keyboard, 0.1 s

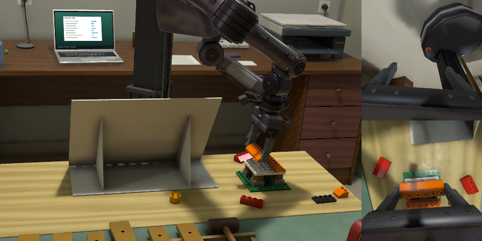R 270 627 1500, -16 99 -5, -25 1 97, 95. L 335 829 2084, -50 87 -1, -17 -10 -98, 110. Base. Camera 1472, 2 34 94, 100 -6 0

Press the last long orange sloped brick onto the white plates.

R> f1 w1 x10
